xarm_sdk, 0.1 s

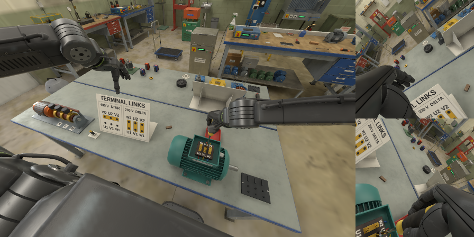R 447 -11 394, -2 -5 -100, 85 53 -5, 22, tips 10 21 104, 18 52 105, 4 59 104, -10 52 102, -23 53 91. L 444 371 527, 0 0 -100, -98 -21 0, 81, tips 13 10 103, 18 -89 104, 3 -90 105, -11 -90 102, -24 -88 86. Base. Camera 127 29 803, 61 21 -77, 33 -94 0
right.set_servo_cartesian([447.1, -10.9, 394.5, -177.3, 1.8, 122.3])
right.set_gripper_position(232)
right.move_thumb(9.8, 20.9, 104.2)
right.move_index(17.6, 51.8, 104.7)
right.move_middle(3.7, 59.1, 104.4)
right.move_ring(-10.2, 51.7, 101.6)
right.move_little(-23.2, 53.1, 91.4)
left.set_servo_cartesian([444.1, 371.3, 526.8, 179.8, 0.0, -77.9])
left.set_gripper_position(850)
left.move_thumb(12.6, 10.4, 103.3)
left.move_index(17.7, -89.0, 104.3)
left.move_middle(3.4, -89.5, 105.2)
left.move_ring(-10.5, -90.1, 102.1)
left.move_little(-23.7, -87.9, 85.7)
base.move(0.0, 0.0, 0.0)

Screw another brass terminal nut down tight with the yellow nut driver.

right.set_servo_cartesian([446.6, -12.0, 394.7, -177.2, 1.9, 122.1])
right.set_gripper_position(73)
right.move_thumb(15.5, 50.0, 93.2)
right.move_index(17.1, 38.9, 99.4)
right.move_middle(4.2, 49.0, 101.2)
right.move_ring(-9.7, 46.8, 100.4)
right.move_little(-23.3, 52.5, 91.4)
left.set_servo_cartesian([443.3, 369.8, 527.6, 179.9, 0.0, -77.9])
base.move(-0.1, 0.0, 0.0)
